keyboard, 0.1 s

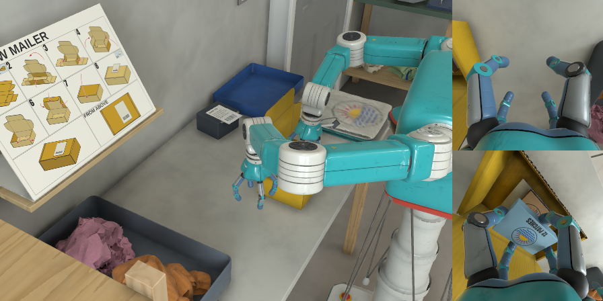R 254 955 1292, -7 100 2, -52 -2 -85, 84, tips 0 -49 123, 32 0 123, 0 48 123, -33 0 123. L 90 934 1069, 1 100 -2, 23 -2 -97, 80, tips 0 47 123, 46 0 123, 0 -46 123, -46 0 123. Base. Camera 1868, 1 59 81, 100 -1 0

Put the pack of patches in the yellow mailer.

R> a4 f6 s1 x15
